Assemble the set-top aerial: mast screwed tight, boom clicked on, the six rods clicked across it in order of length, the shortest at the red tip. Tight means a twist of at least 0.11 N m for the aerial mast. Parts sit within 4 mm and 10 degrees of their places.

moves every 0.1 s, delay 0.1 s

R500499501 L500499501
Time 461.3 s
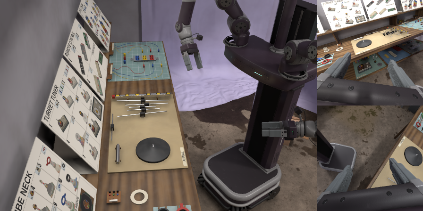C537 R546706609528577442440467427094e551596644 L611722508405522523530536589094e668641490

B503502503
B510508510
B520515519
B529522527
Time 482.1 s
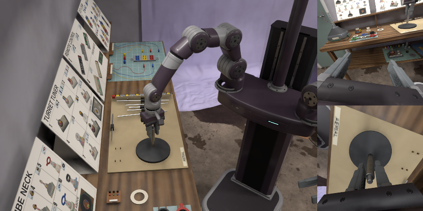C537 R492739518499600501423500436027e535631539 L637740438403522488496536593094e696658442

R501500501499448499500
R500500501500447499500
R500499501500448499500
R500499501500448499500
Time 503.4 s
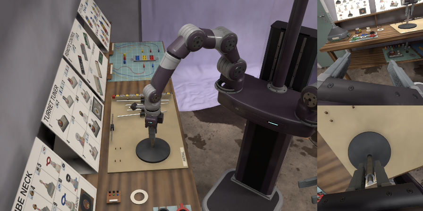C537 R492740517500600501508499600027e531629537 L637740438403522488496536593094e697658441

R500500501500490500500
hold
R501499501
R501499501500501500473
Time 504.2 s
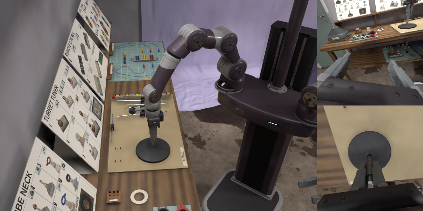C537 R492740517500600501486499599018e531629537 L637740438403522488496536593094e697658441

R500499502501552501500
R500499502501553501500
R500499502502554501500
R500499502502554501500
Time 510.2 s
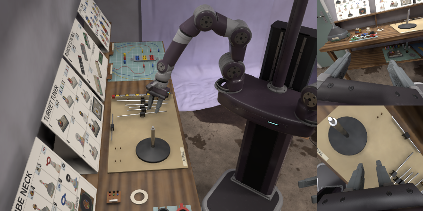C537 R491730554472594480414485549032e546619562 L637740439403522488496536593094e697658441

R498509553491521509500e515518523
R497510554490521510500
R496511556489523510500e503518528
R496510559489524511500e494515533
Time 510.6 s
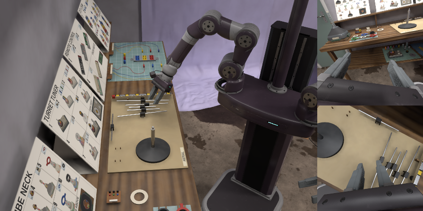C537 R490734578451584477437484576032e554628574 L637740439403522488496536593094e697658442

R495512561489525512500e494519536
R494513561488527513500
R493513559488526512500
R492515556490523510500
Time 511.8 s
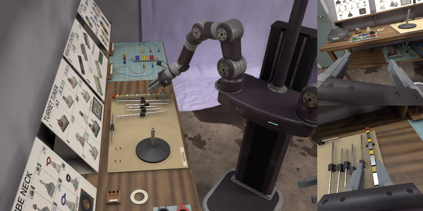C537 R485746623422563494492501600032e551649601 L637740439403522488496536593094e697658442

hold
R500500499
hold
R499500499
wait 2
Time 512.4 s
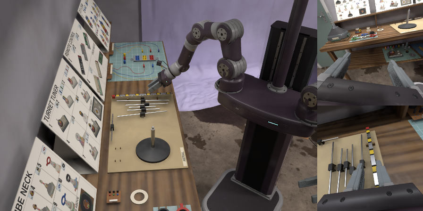C537 R485746622422563494492501600032e551649601 L637740439403522488496536593094e697658442

R495503501
R489506502500499500500
R483510503
R481514503
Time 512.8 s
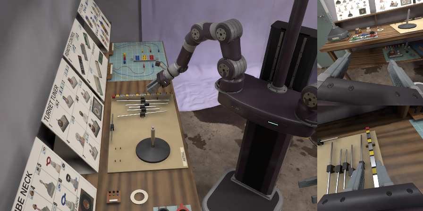C537 R482747623422563493492501600032e549651601 L637740439403522488496536593094e697658442

R482514502501499500500
R486513501
R491510500
R495508500500501500500
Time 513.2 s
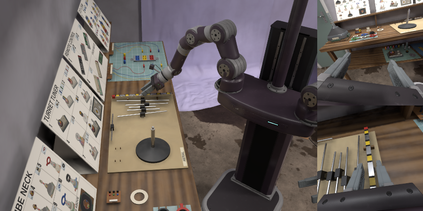C537 R474754624423563492490500600032e543659603 L637740439403522488496536593094e697658442

R497503500
hold
R500499500
hold
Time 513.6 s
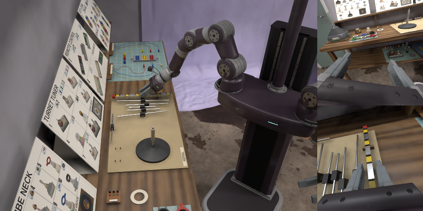C537 R473756624423563493491500600032e543660603 L637740439403522488496536593094e697658442

hold
R500500500500500500468
hold
hold
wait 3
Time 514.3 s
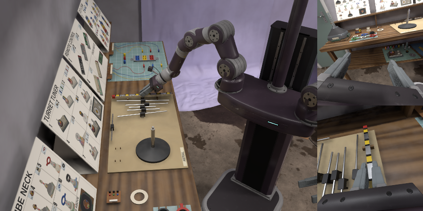C537 R473756624423563493491500600015e543660603 L637740439403522488496536593094e697658442

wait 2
R501493499
R502486498
R504477494500499500500
R506468487500498500500
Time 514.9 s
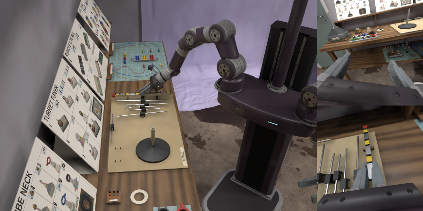C537 R473753623423563493491500600014e543657602 L637740439403522488496536593094e697658442

R509464473498497498500
R511465462496496496500
R512472459494500490500
R513479459492504484500
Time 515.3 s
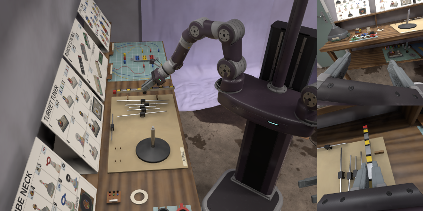C537 R477738613425565489488502599014e548642594 L637740439403522488496536593094e697658442

R515483459492509480500
R516485458494512478500
R517485456498513480500
R517485455502513483500
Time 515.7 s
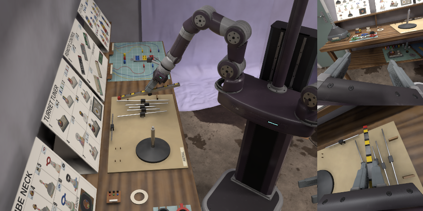C537 R484730594444582491504514599014e548624582 L637740439403522488496536593094e697658442

R517485453505512488500
R517485450508511492500
R516485449510510498500
R516487448511509504500e522496465
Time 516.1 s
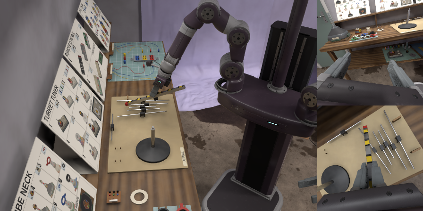C537 R491723573460591507525504597014e550611566 L637740439403522488496536593094e697658442

R515488448510507510500e519501468 Le500500499
R511489449509506515500e512503468
R509490450507504520500e506506465
R507492454505502522500e502510461
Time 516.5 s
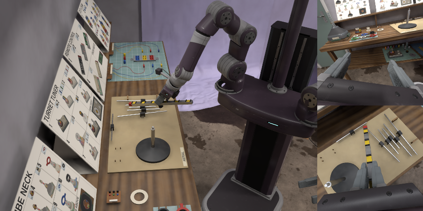C537 R498718549450582527538493592014e559611551 L637740439403522488496536593094e697658441

R505495465503501518500
R503497477501501513500
R501499490500500507500
R500500498
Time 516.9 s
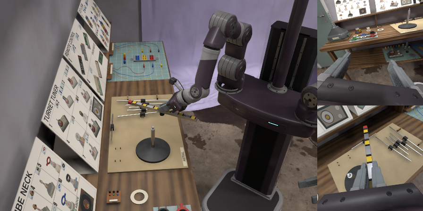C537 R501715533431564533542499591014e560616537 L637740438403522488496536593094e697658441

hold
hold
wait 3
R500500502
hold
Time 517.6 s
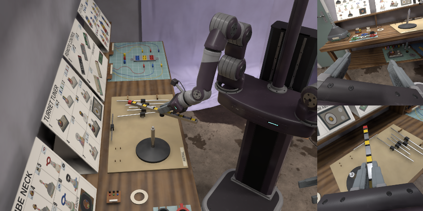C537 R501715532430563532542500591014e560617536 L637740438403522488496536593094e697658441

hold
hold
R497500497
R493500492500501500500
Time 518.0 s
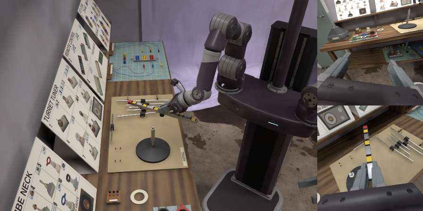C537 R501716532430563532542500591014e560617536 L637740438403522488496536593094e697658441

R489501485
R485502479
R483503477
R483502477
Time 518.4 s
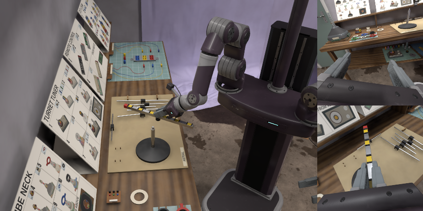C537 R495717525430563534543500590014e557619532 L637740438403522488496536593094e697658441

R488501483
R493500490
R496499496
R499499500
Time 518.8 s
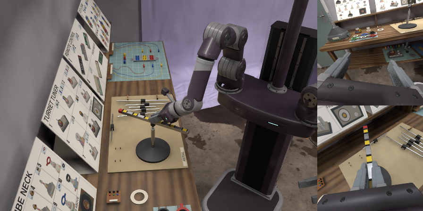C537 R491717518430563533543500590014e554622527 L637740438403522488496536593094e697658441

hold
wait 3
R500500501
R500502501
R500504501
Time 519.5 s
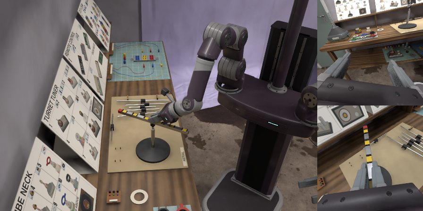C537 R491717517430563533543500590014e553622527 L637740438403522488496536593094e697658441

R499505501
R500505501
R500505502
R500505502
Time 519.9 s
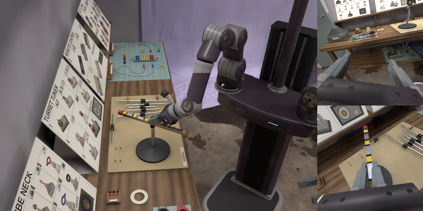C537 R491720517430563533543500590014e553624526 L637740438403522488496536593094e697658441

R500505502
R500505501
R500505501
R500505501
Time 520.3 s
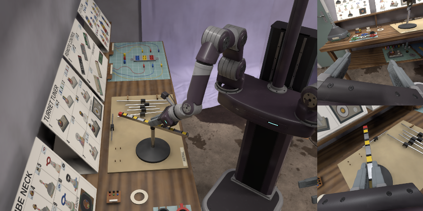C537 R491722517430563533543500590015e552625525 L637740438403522488496536593094e697658441

R500506501
R499508501
R499511502
R499513502
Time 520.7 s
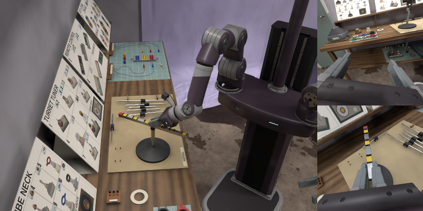C537 R491723517429562533543500590015e552626524 L637740439403522488496536593094e697659441

R498501500500500499500
hold
R499500501
hold
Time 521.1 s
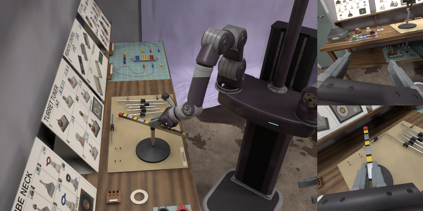C537 R491723517429562533543500590015e552626524 L637740439403522488496536593094e697659441

R499500500
hold
R499500501500500498500
R499499501
hold
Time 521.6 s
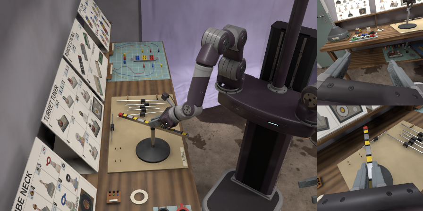C537 R491723518430563534543500590015e552626524 L637740438403522488496536593094e697658441

hold
R500499501500500500500
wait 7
R500499501500500500515
hold
hold
hold
hold
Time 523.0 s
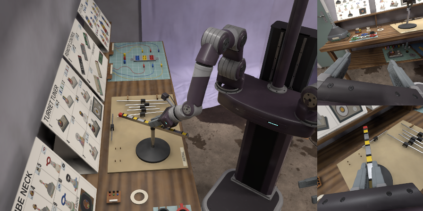C537 R491723517430563534543500590015e552626524 L637740438403522488496536593094e697658441

hold
hold
R501496501
R503491501499500499500
